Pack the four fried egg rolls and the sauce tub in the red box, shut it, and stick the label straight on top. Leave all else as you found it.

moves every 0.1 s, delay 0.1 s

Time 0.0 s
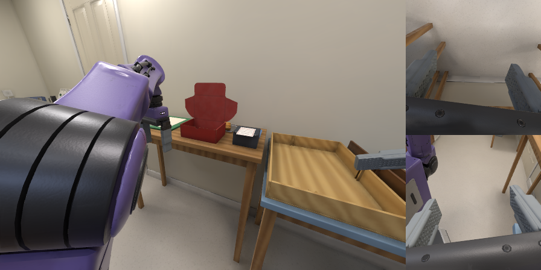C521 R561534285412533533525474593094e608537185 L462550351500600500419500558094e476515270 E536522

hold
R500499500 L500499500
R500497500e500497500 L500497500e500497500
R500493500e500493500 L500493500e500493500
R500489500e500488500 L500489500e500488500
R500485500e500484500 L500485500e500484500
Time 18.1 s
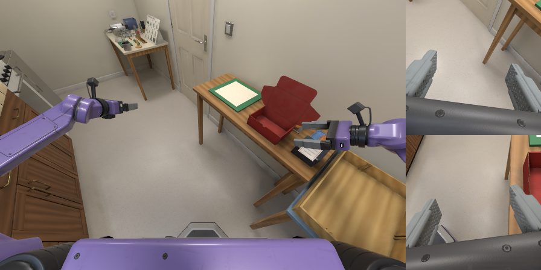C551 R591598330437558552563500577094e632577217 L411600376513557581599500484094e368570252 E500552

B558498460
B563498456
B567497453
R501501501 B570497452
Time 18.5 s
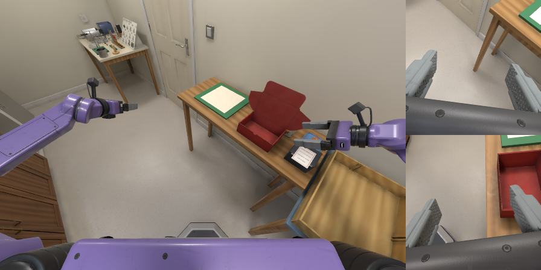C551 R591598330437557552564499577094e632577217 L411600376513557581599500484094e368570251 E500552

L502500501500501500500 B573497450
B574497450
B575496448
B574496448
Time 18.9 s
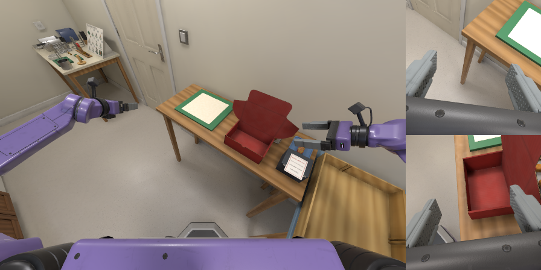C551 R591598330437558552564499577094e632577218 L411601376514557581599500483094e368570256 E500552

B573496450
B570497453
B567497455
B563497458
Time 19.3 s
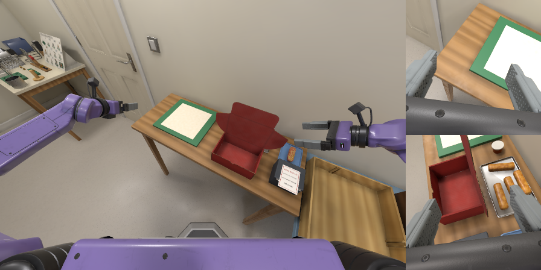C551 R591598329437558552564500577094e632577216 L411601376514558581599500483094e368570250 E500552

L500499498 B558497460
B552498465
B545498470
L499498497 B538499475
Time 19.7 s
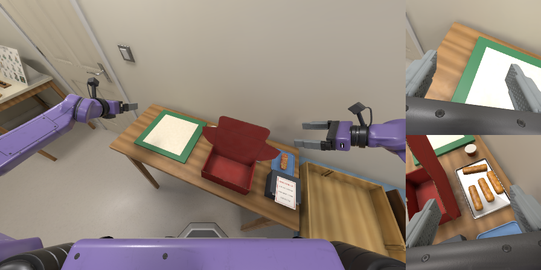C551 R591598329437558552564500577094e632577216 L411601376514558581599500483094e368570251 E500552

B531499480
R499499498 B523499485
L499499498 B515499489
hold
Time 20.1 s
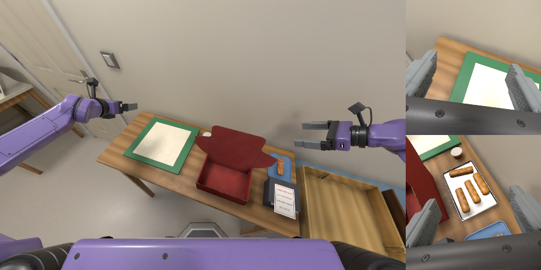C551 R591598329437558552564500577094e632577217 L411601376514558581599500483094e368570255 E500552

hold
hold
hold
R500500501 L500500500500499500500
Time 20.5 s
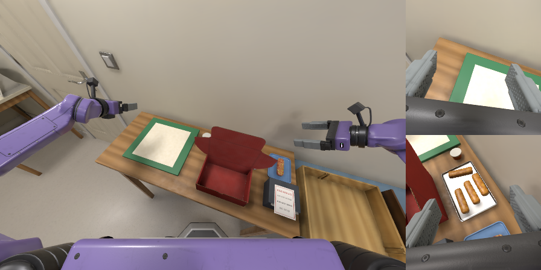C551 R591598330437557552564499577094e632577219 L411600376514557581599500483094e368570256 E500552

hold
hold
hold
hold
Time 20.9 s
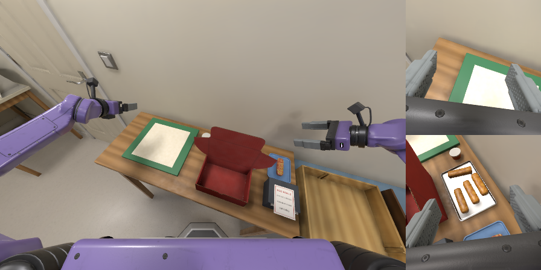C551 R591598330437557552564500577094e632577218 L411600376513557581599500484094e368570255 E500552

L500500500
hold
hold
hold
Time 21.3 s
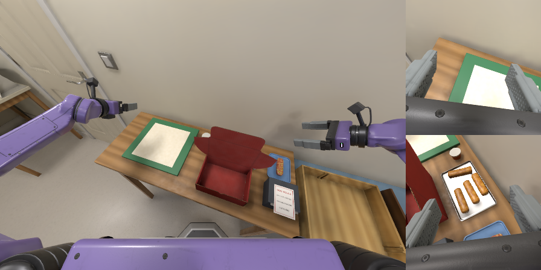C551 R591598330437557552564500577094e632577218 L411600376513557581599500484094e368570255 E500552

L521501499500507500500 B500500500
L543503499499515500500
L562511500499521500500
L567518501500522500500
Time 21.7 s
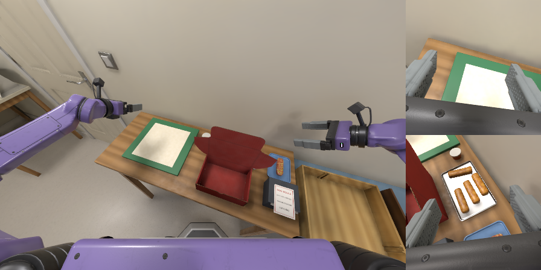C551 R591598330437558552564499577094e632577218 L419601376521558579597500474094e369570257 E500552

L567526500500522500500
L565529500501522500497
L564532499501522499500
L564532499501522499490
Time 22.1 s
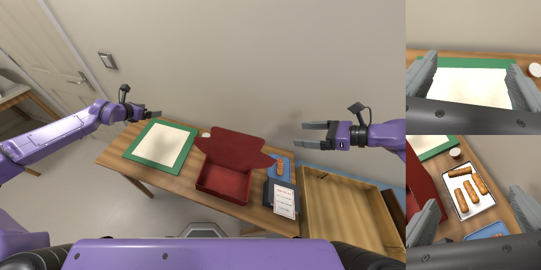C551 R591598330437558552564500577094e632577218 L445611376543558569585500447091e373570269 E500552

L564532499500521499500e521512534
L564532498500521500494e524514536
L564531498499521500500e527516536
L564531497500521500500e530517535
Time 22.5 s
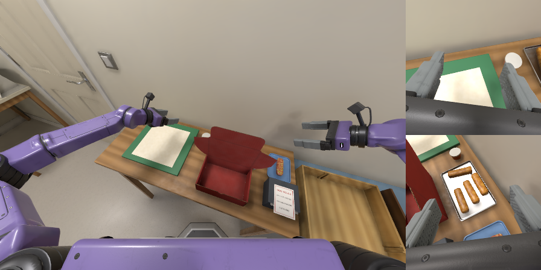C551 R591598330437558552564500577094e632577218 L464621375558557558571500430077e379573278 E500552

L563530497500520500500e533522533
L563530497500520500500
L563531498500519500500
L561531498500519500500
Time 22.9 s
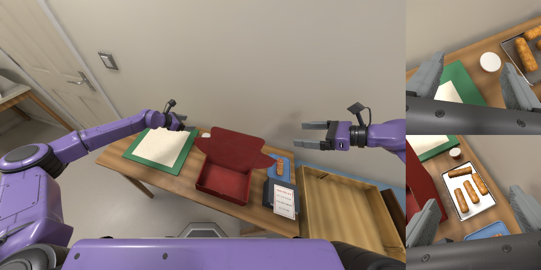C551 R591598330437558552564499577094e632577218 L486632374570558542552500414077e390580290 E500552

L553533499500516500500
L542532499501513499500
L525523500501508499500
L511512500
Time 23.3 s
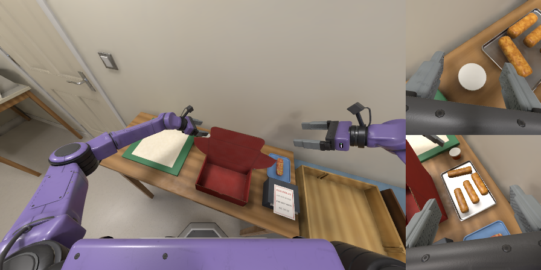C551 R591598330437558552564500577094e631577218 L505643374577557528534500406077e407592299 E500552

hold
hold
hold
L502514501
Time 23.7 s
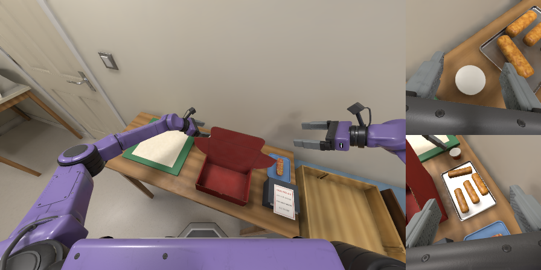C551 R591598330437557552564500577094e632577218 L506644374577557527533500406077e408593299 E500552

L505528502500500500497
L506537501
L505535502500499500497
L503529501
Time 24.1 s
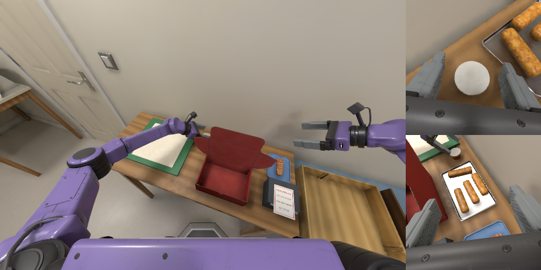C551 R591598330437558552564500577094e632577218 L507653374578557527533500406071e411597299 E500552

L503523501500499500497
L501515500
L501507500500500500497
hold
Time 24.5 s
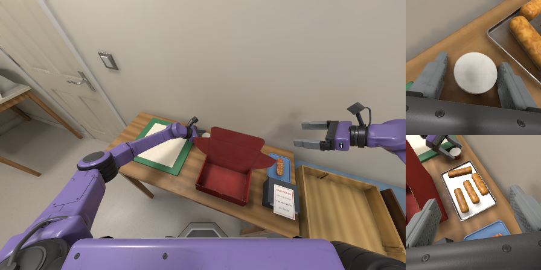C551 R591598330437557552564500577094e632577218 L508661375577557528534500406065e415602298 E500552

L499500500500500500497
L499500500
L499500500500500500497
hold
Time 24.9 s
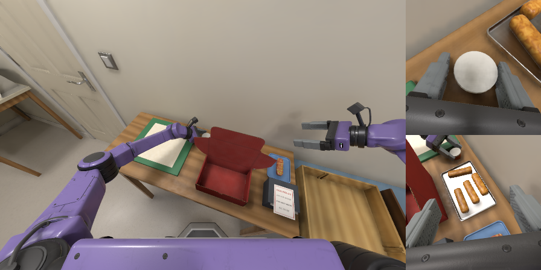C551 R591598330437557552564500577094e632577218 L508661375577557527534500406059e415603298 E500552

L500500500500500500497
hold
L500500500500500500497
hold
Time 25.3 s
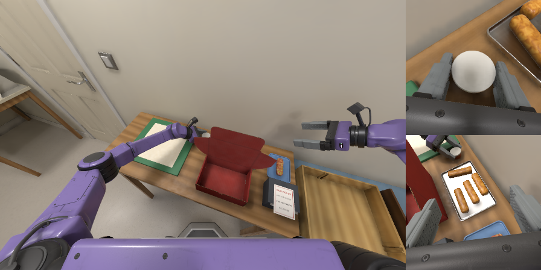C551 R591598330437557552564500577094e632577218 L508661375577557527534500406054e415603298 E500552

L500500500500500500497
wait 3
L497487499
L492474496500501500500
L480462490500503500500
L468461481500505500500
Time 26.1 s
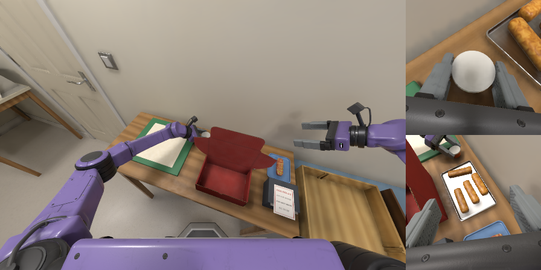C551 R591598330437557552564500577094e631577218 L507657374577557527533500406053e413601298 E500552

L457466473500507500500
L452473466500508499500
L452479460500509500500
L454482455499510501500
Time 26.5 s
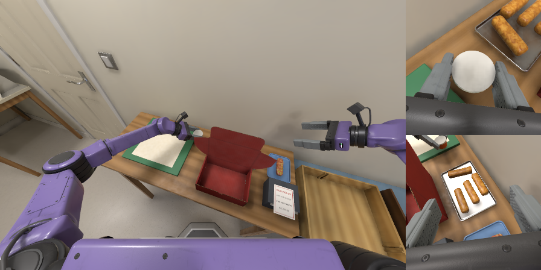C551 R591598330437557552564500577094e632577218 L494646367579557523527500404053e398594293 E500552

L461483448499510502500
L469482443499510503500
L483483438499511503500
L496483436499511503500
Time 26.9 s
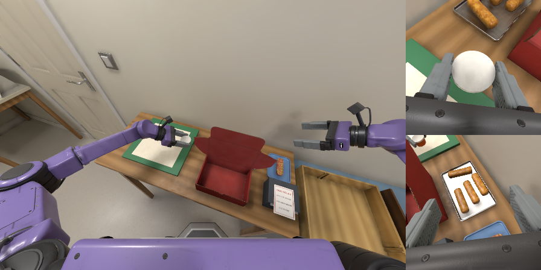C551 R591598330437557552564500577094e632577218 L479639347579559513516501401053e380587277 E500552

L512485437499512501500
L525487440499513500500
L538490445499514499500
L546494450499514499500
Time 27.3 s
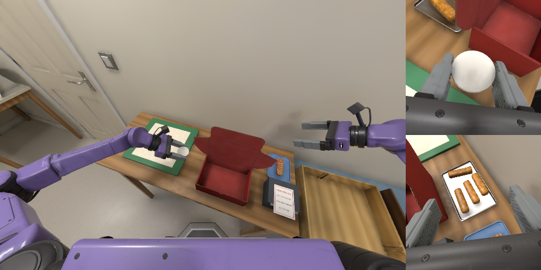C551 R591598330437557552564500577094e632577218 L481634329579561503504500400053e376584272 E500552

L553498458500513498500
L556501464500512498500
L559505470500511498500
L561507475500511499500
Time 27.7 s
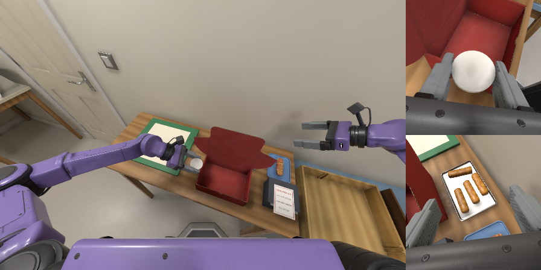C551 R591598330437558552564500577094e632577218 L501633312580559489487500401053e384587283 E500552

L562511479499510499500
L562514483500509499500
L562519486500509499500
L559523489500508499500
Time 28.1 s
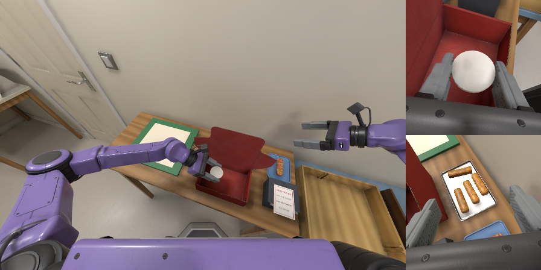C551 R591598330437558552564500577094e632577218 L520636305579559480476500403053e397591293 E500552

L551528492500507499500
L539531494500505499500
L523524496
L510513499
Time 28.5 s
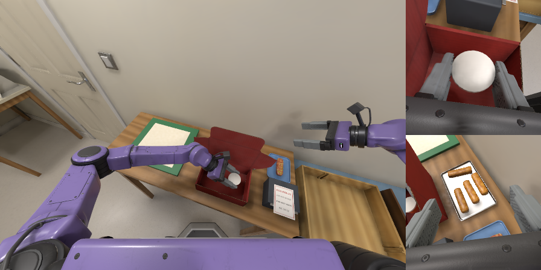C551 R591598330437558552564500577094e631577218 L538645301577558473467499406053e414598300 E500552

hold
hold
hold
L500500500
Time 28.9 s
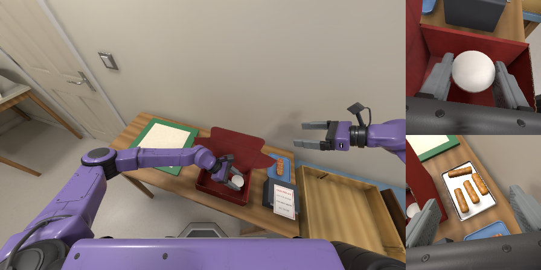C551 R591598330437558552564500577094e632577218 L541649301577558472466500406053e418600300 E500552

hold
L500508500
L499521500
L499530500
L499530500
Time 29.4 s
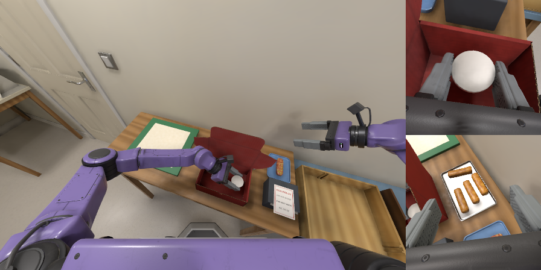C551 R591598330437557552564500577094e632577218 L541651301577558472466500406053e418601300 E500552

L500523500
hold
L500505499500501500514
hold
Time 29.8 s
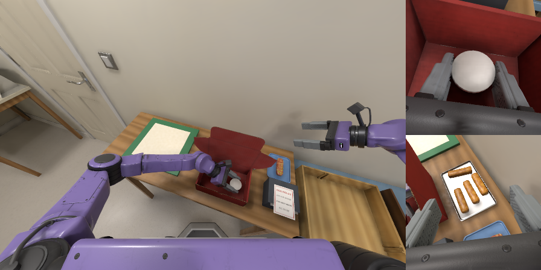C551 R591598330437557552564500577094e632577218 L541660301577557472466500406053e419606298 E500552

L499500500500500500500
hold
hold
L500500500
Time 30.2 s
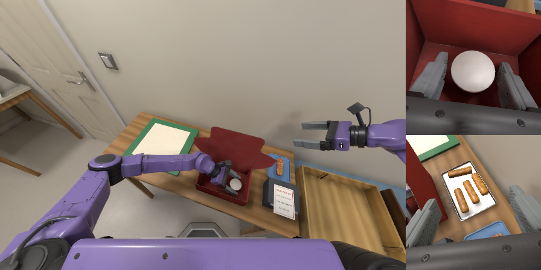C551 R591598330437557552564500577094e632577218 L540660301577557472466500406067e419606298 E500552

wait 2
R489512508499497499500 L497484501500499500500
R479526516498494498500 L491467502500498499500
R471539523498492497500 L480454507500495499500
R470545526497491496480 L468453510499493499500
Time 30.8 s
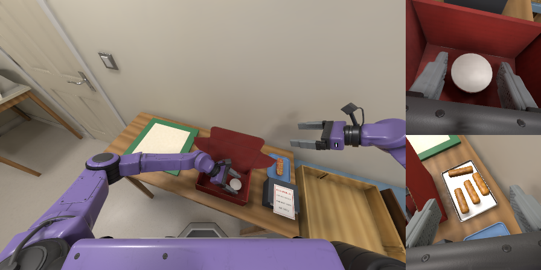C551 R588602332436558550561500579094e632576222 L539656302577557473467500406067e417604299 E500552

R470548525497490495500 L457458514499490498500
R468550521497489495460 L450464515499488498500
R465549513498489496469 L446471517500487498500
R461548503499490497500 L444475519500487499500
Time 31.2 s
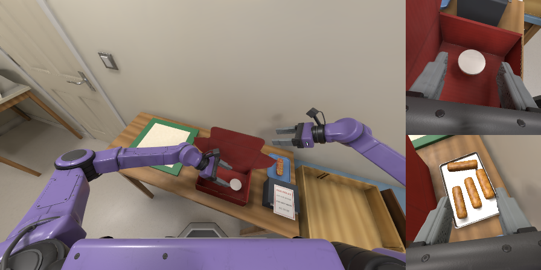C551 R576620341433564538550500587043e634573242 L524640306581556483480500402067e397593293 E500552

R458544493500492499500 L443477521500488499500
R457540485 L442478522499488500500
R462537483501498501500 L442479524499489501500
R469533484 L443480525500489501494
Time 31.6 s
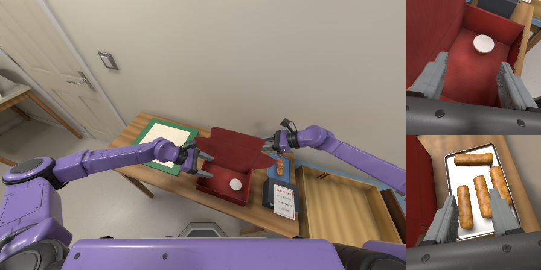C551 R562635339431565532542500591043e633574249 L505632314583555496495500400067e382587280 E500552

R481523489 L444480527500490501500
L444480529500490501489
L444481531500491502500
L445481532500491502488
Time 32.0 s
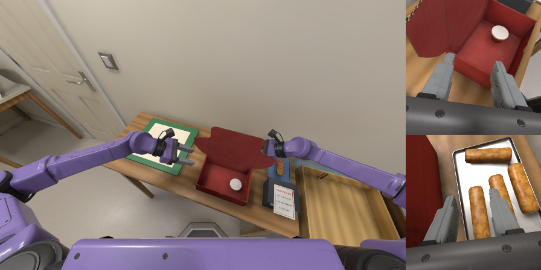C551 R555642336430564532542500591043e632574251 L485625323582556506507500400050e373581268 E500552

L445482533500492502500
L446482534499492501492
L446482534499492501500
L448482535500493500500
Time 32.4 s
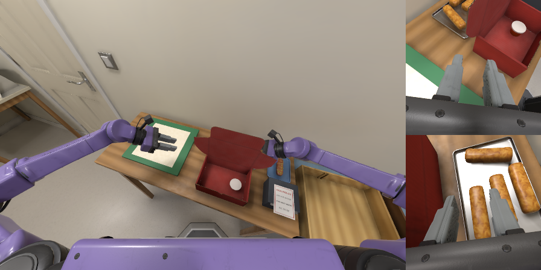C551 R555642336430564532542500591043e632574251 L469619333580558513516500401030e370578262 E500552

L448481536500493500500
R500500500 L449482536500493500500
L449481536500493500500
L449481536500494500500e502500505
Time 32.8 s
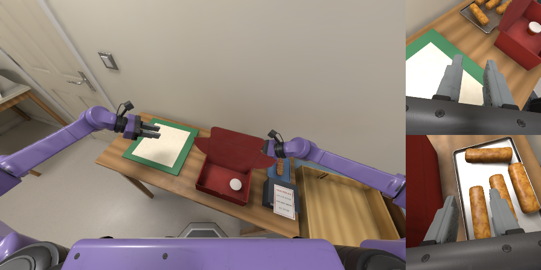C551 R555642336430564532542500591043e632574251 L448612347579558521526499403030e369575260 E500552

L450480536500494500500e503501508
L453482534500494499500
L468487524
R500500500
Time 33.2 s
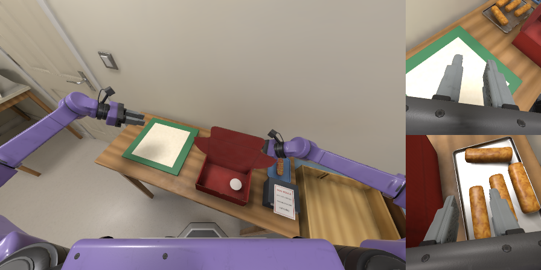C551 R555642336430564532542500591043e632574251 L431605359578557526532499405030e371575263 E500552

hold
hold
hold
hold
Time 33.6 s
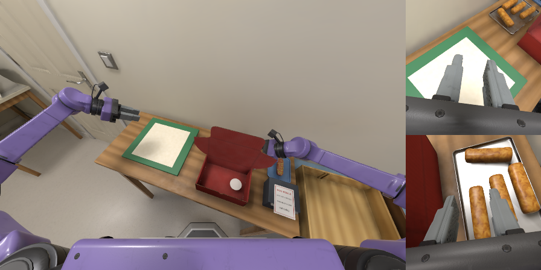C551 R555642336430564532542500591043e632574251 L429604361578557527533499406030e371575264 E500552

R498515501
R496528501500499500497
R496537501
R497535502500500500497
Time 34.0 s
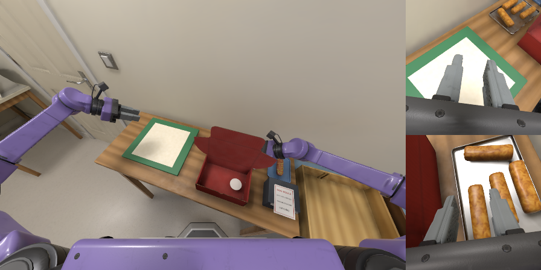C551 R555646336430564532541500591040e632575254 L429604361578557527533499406030e371575264 E500552

R497529501 L500500500
R498524500
R499515500
hold
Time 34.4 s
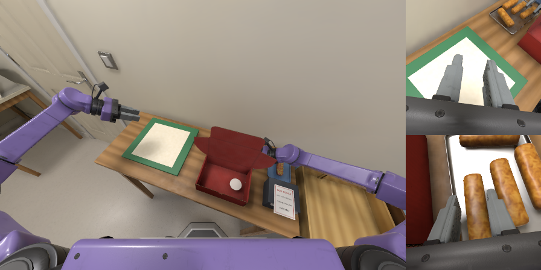C551 R554658337430564531541500591037e630578259 L429604361578557527533499406030e371575264 E500552

hold
R500500500500500500497
R500500500500500500496
hold
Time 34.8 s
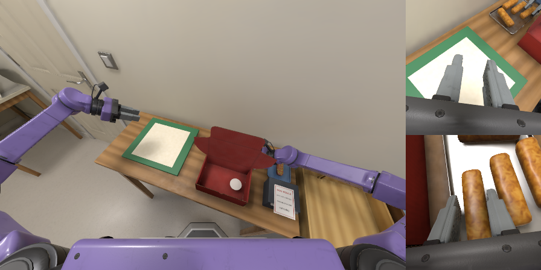C551 R553659337430564532541500591037e630578259 L429604361578557527533499406030e371575264 E500552

R500500500500500500497
hold
hold
R500500500500500500497
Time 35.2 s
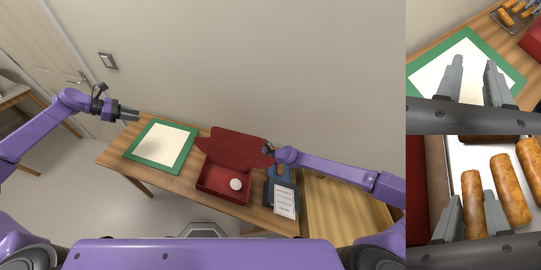C551 R553659337430564532541500591030e630578259 L429604361578557527533499406030e371575264 E500552

hold
hold
hold
R498486500500499500497
R496471501500499499496
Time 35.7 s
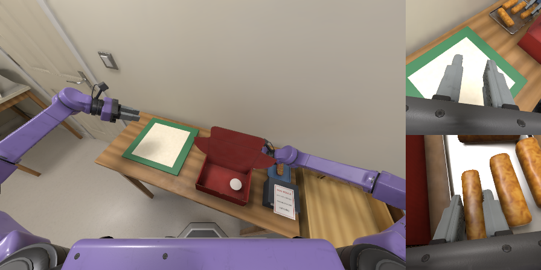C551 R553658337430564531541500591027e630578259 L429604361578557527533499406030e371575264 E500552

R492454504500498499500
R487445506500496499500
R483440508500494499500
R480439509500493499500
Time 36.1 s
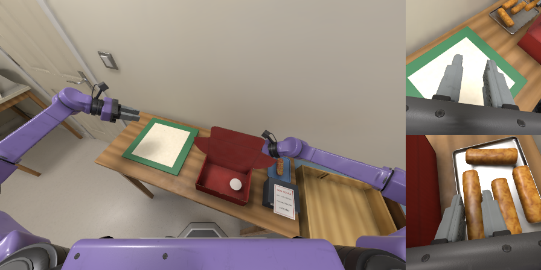C551 R551643338430565529538500592025e631575257 L429604361578557527533499406030e371575264 E500552

R477439510500493499500
R475440510500493499500e495489515
R474440509500492499500e491486520
R473440508501492499500e490484521
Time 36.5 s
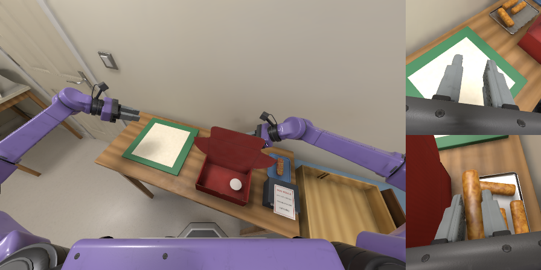C551 R542620342429566523529499596025e629569262 L429604361578557527533499406030e371575264 E500552

R471440507501492499500
R469441506501492499500
R467442504501492499500
R466444502501492499500
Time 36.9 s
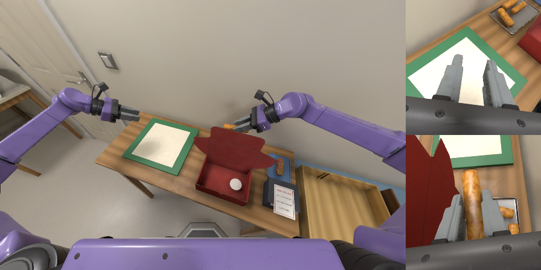C551 R533602344428567517521498598025e626564268 L429604361578557527533499406030e371575264 E500552

R463446497502492499500
R460450490502493499500
R456458481503493498500
R455468471503494498500
